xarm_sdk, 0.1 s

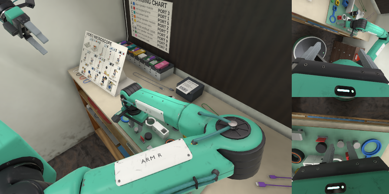R 477 -190 49, 0 0 -100, 7 100 0, 36. L 405 146 406, 13 -64 -76, -17 -77 62, 110. Camera 132 -470 651, 62 40 -68, 52 -85 -3
right.set_servo_cartesian([476.6, -189.5, 49.3, -179.9, 0.1, 175.9])
right.set_gripper_position(275)
left.set_servo_cartesian([405.0, 145.8, 406.1, 140.6, -12.1, -3.0])
left.set_gripper_position(850)

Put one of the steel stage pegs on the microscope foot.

right.set_servo_cartesian([476.4, -189.6, 37.0, -179.7, 0.2, 176.0])
left.set_servo_cartesian([405.0, 145.7, 406.1, 140.7, -12.1, -3.0])
